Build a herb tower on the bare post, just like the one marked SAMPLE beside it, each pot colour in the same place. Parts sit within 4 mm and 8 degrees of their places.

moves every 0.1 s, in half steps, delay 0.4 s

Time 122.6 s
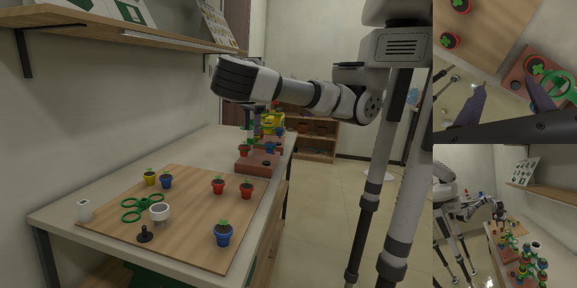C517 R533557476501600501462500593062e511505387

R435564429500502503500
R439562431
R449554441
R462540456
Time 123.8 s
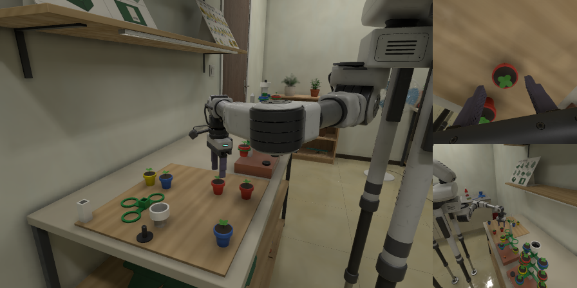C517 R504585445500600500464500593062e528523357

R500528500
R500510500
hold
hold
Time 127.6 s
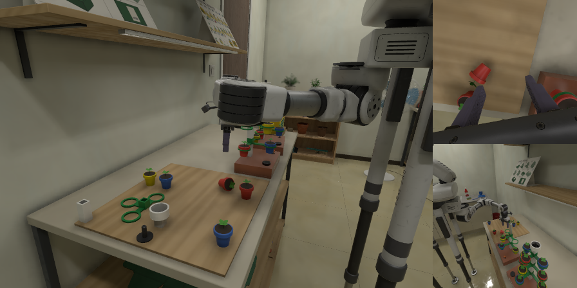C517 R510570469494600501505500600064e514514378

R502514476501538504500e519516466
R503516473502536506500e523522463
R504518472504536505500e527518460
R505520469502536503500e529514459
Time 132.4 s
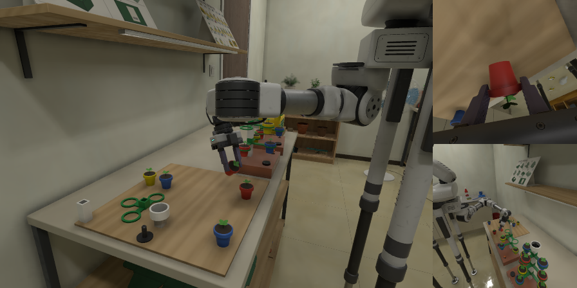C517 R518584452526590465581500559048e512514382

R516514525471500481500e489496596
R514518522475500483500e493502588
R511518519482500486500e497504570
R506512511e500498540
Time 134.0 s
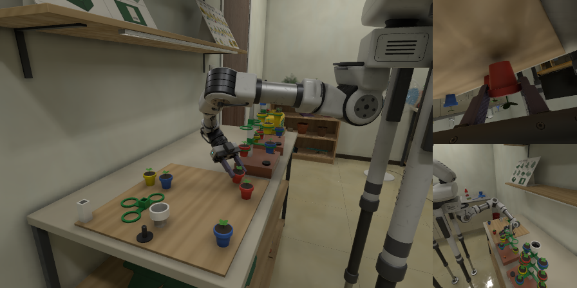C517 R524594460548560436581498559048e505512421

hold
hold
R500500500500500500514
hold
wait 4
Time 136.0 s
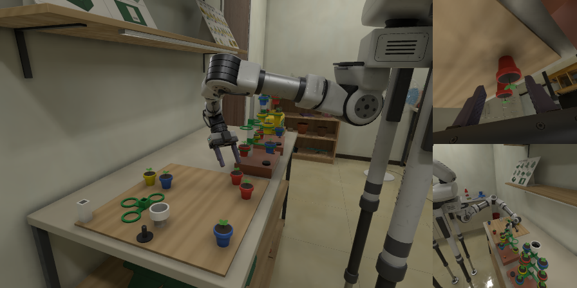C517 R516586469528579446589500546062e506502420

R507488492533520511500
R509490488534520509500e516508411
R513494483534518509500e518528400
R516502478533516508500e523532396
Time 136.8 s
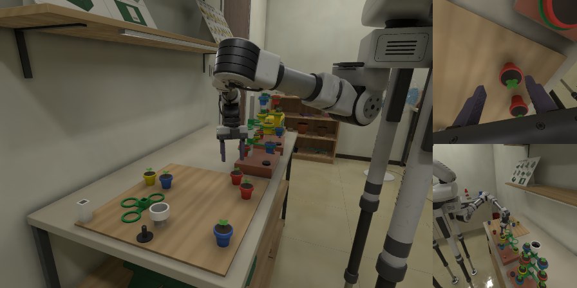C517 R518582467503599484598500522062e512495392

hold
R500500500
hold
R502510499
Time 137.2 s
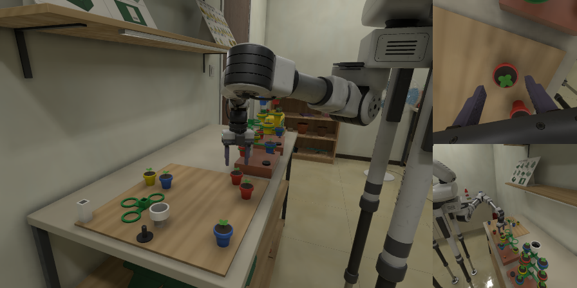C517 R521585463500600500599500513062e517499377

R501530502
R502546503
R501552502
R500540500
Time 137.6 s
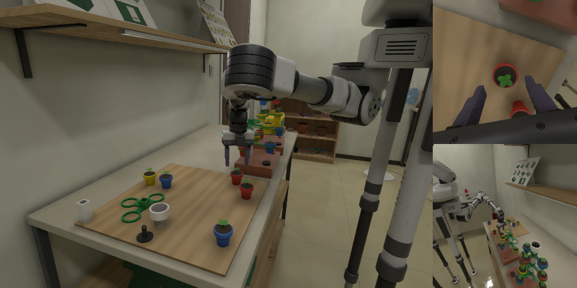C517 R521585463500600500599500513062e517499377

R500520500
hold
hold
R500500497500500500484
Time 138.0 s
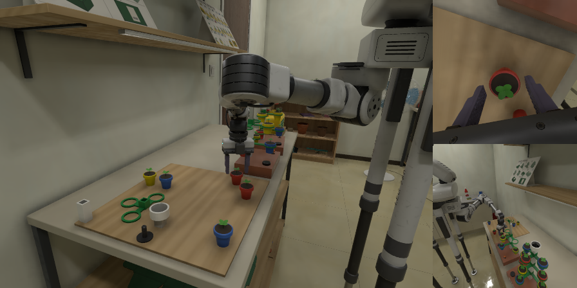C517 R522594463500600499599500513062e515503378

hold
R500500500
hold
hold
hold
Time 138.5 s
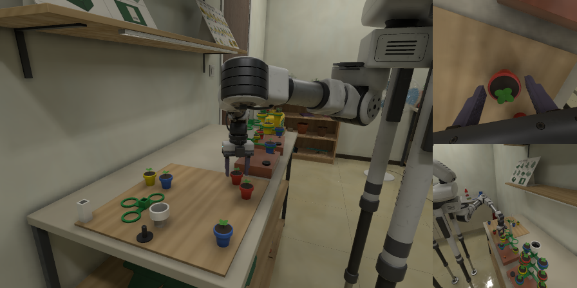C517 R522595463500600500599500513062e515505379

R500496500
R498474501
R498448507
R492424526500498500500
R484414546500496500500
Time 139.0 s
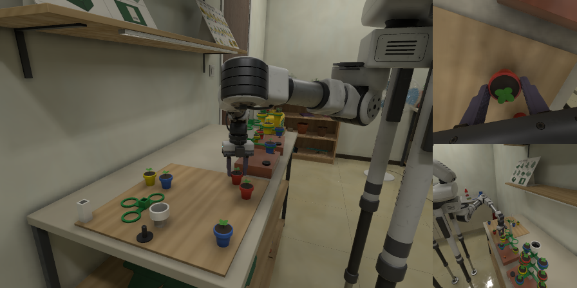C517 R522595463500600500599500513049e515505379

R477414567500494500500
R474422576500494500500
R474430586500494500500
R474434589500494500500
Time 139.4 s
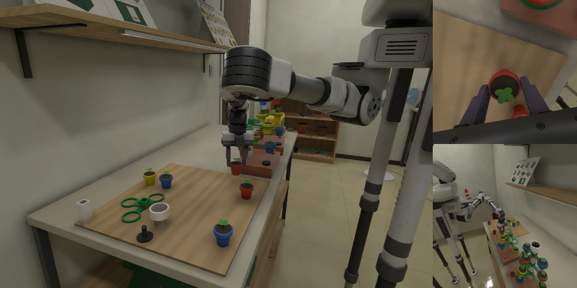C517 R520584466500600500599500514049e516500379

R476438592500494500500
R477440594500494500500
R484442599500492500500e485504591
R492444600501492502500e486516592
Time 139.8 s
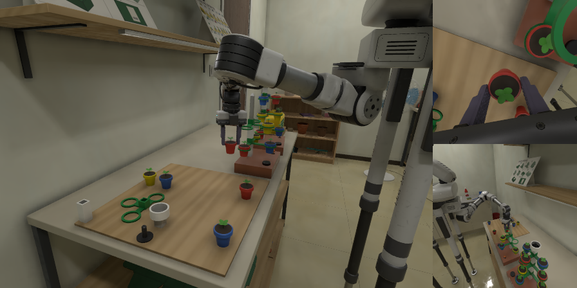C517 R515568482500600499598500518049e513493391

R508448598501492502500e495506594
R523450595501492502500
R547452587500490500500
R567456577500490500500
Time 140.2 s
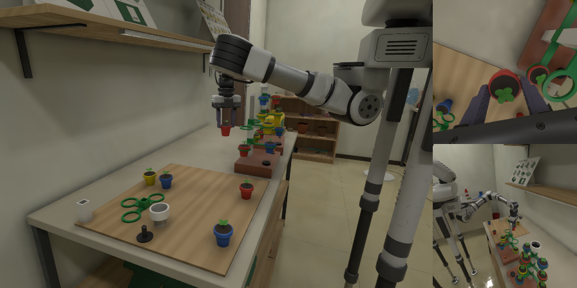C517 R512556502500600499597500523049e510491409

R584464563500490500500e512502570
R594472553500492500500e513508568
R601488542500492500500e515504561
R600502538501492502500e520492555
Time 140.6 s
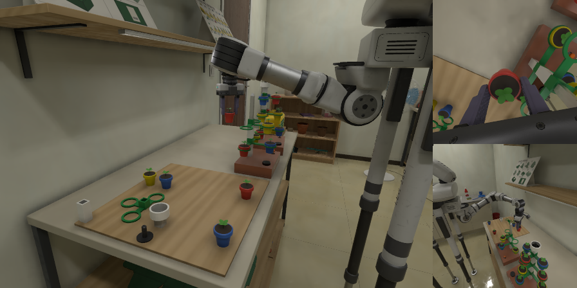C517 R518546520500600499596500529049e510490428

R585518527
R560524518502496499500
R532518509
hold
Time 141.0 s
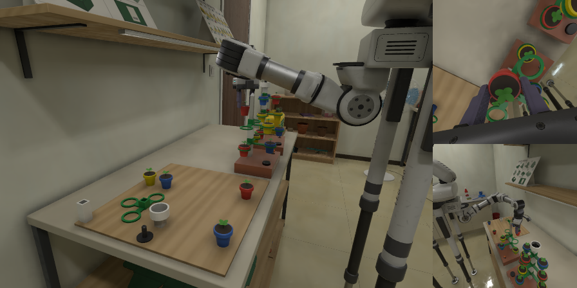C517 R537541531500600499594500535049e514489442

hold
hold
hold
R500516497
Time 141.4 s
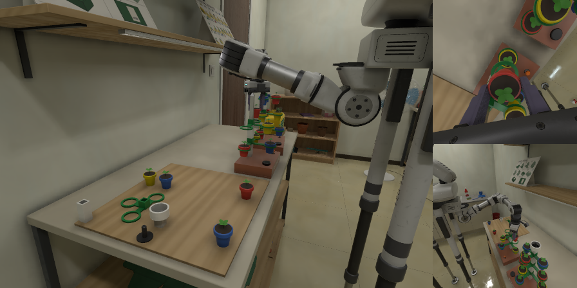C517 R548545534500600500593500538049e516489449

R499532496497500500500
R499542496
R499540498
R500536500
R500532500
R500520500
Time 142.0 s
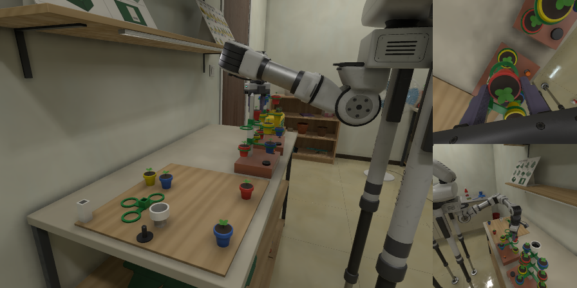C517 R548548534500600499593500538049e515491449

hold
hold
hold
R500500500500500500513
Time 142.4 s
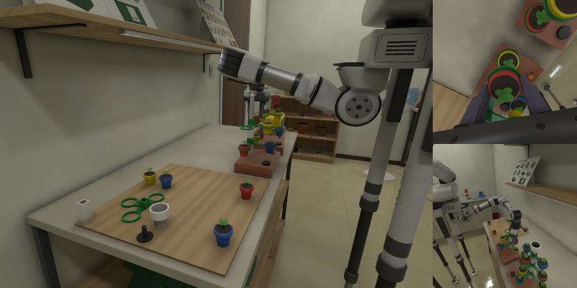C517 R548555533500600499593500538049e514494450

hold
hold
hold
hold
hold
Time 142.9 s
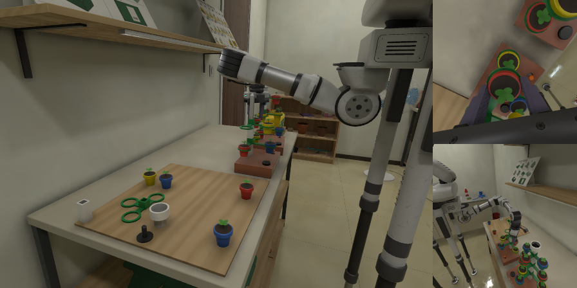C517 R548556533500600499593500538049e514495450

R500486500
R501460502
R487442500
R464438492500498500500
R434450482
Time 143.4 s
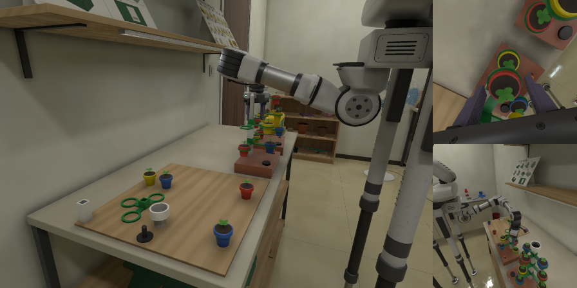C517 R548556533500600499593500538062e514495450

R410464472500496500500
R397482464
R394496457500496500500
R399510450
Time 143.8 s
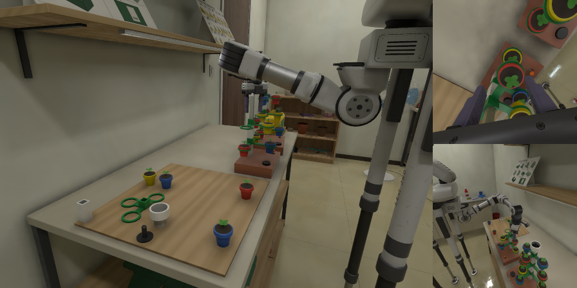C517 R543545533500600499592500538062e515490448

R402522445500498500500
R409530441500498500500
R412538435
R417544435501498502500
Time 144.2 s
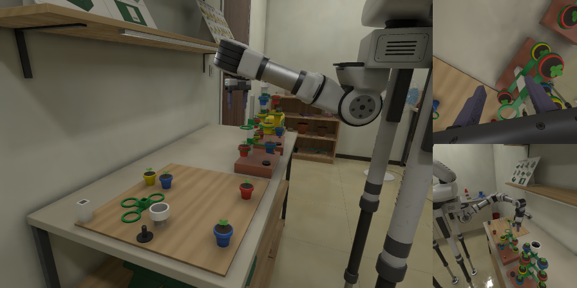C517 R523542525501600499591500541062e512490437

R420546432501496502500
R423548433
R422550431
R423552430500498500500
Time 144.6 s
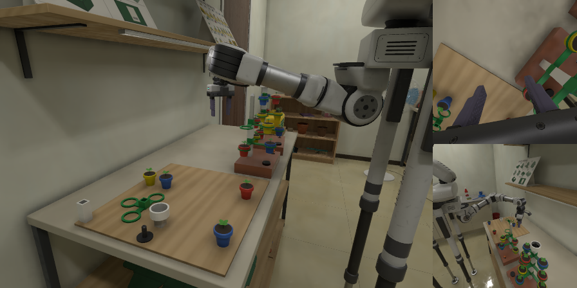C517 R504549513501600499591500542062e509494425

R423550430
R423548433
R421546434498498501500
R418546433
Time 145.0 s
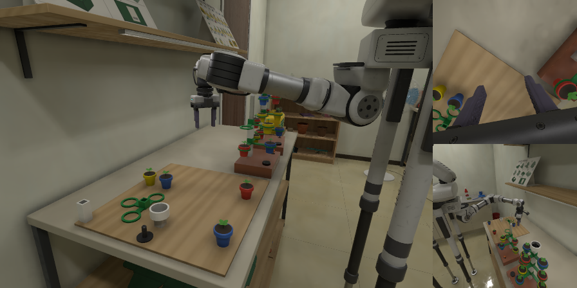C517 R488559499501600500590500543062e507500412

R417544432501496502500
R417542435
R417542435
R416540437498498501500
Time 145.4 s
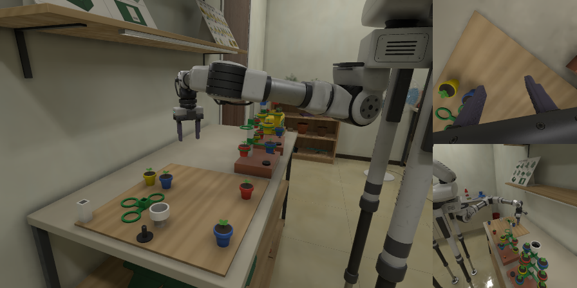C517 R472568485501600499590500544062e507506403

R414540437
R422536445
R440532455501498502500
R461520471
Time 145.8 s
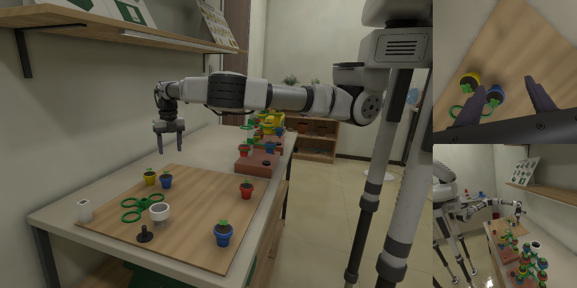C517 R455577472500600500589499546062e507511398

R482510486
hold
hold
hold
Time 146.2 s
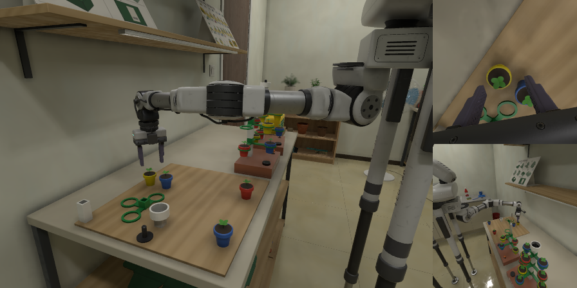C517 R441584461500600500588500547062e506516399

R498520501
R498540501
R500552500
R500546500
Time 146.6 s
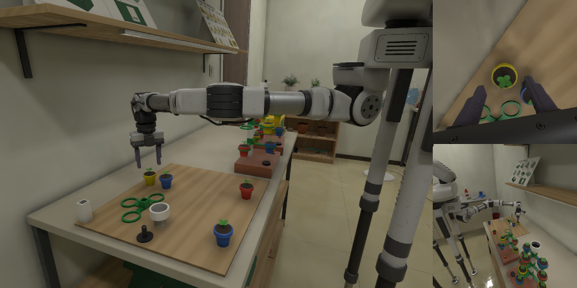C517 R439585461500600500588500547062e506517400

R500528500
hold
R500502500
hold
